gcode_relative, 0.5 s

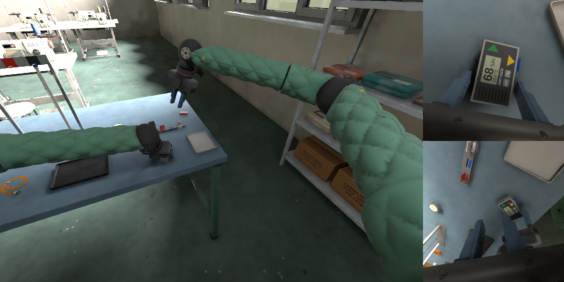R 885 -64 215, 5 35 -94, -68 -67 -29, 29. L 793 28 20, 48 -16 -86, -32 -95 0, 69. Camera 149 -22 577, 76 -20 -62, -25 -97 0

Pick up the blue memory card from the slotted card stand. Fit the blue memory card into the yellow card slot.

T2 G91 G1 X-20.9 Y7.4 Z66.5
